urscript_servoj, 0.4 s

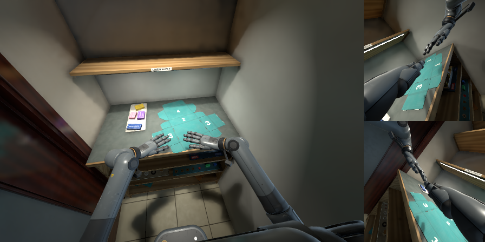R joints -8 26 -7 118 68 -58 -47, 490 -151 935, 23 36 -91, 51 75 42, 28, tips 58 103 74, 33 143 96, 6 152 102, -22 144 97. L joints -8 13 -20 122 34 -59 -26, 488 74 938, 20 -24 -95, -65 69 -31, 28, tips 59 -103 74, 33 -143 96, 6 -152 103, -22 -144 97. Torso joints 766. Base. Camera 133 -11 1524, 71 -9 -70, -13 -99 0
servoj([-0.1422, 0.4452, -0.1205, 2.0620, 1.1819, -1.0152, -0.8217]) # right
rq_move(181) # right
set_thumb([0.058, 0.103, 0.074]) # right
set_index([0.033, 0.143, 0.096]) # right
set_middle([0.006, 0.152, 0.102]) # right
set_ring([-0.022, 0.144, 0.097]) # right
servoj([-0.1346, 0.2337, -0.3462, 2.1278, 0.5937, -1.0363, -0.4464]) # left
rq_move(181) # left
set_thumb([0.059, -0.103, 0.074]) # left
set_index([0.033, -0.143, 0.096]) # left
set_middle([0.006, -0.152, 0.103]) # left
set_ring([-0.022, -0.144, 0.097]) # left
set_torso([0.766])
set_base([0.000, 0.000, 0.0000])

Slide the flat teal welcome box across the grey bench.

servoj([0.1804, 0.4613, -0.1072, 1.6396, 1.3343, -1.0705, -0.9919]) # right
set_middle([0.006, 0.153, 0.102]) # right
servoj([0.1760, 0.2127, -0.3443, 1.8000, 0.5463, -1.0689, -0.3171]) # left
rq_move(182) # left
set_thumb([0.057, -0.103, 0.074]) # left
set_middle([0.006, -0.153, 0.101]) # left
set_base([0.000, 0.000, 0.0002])
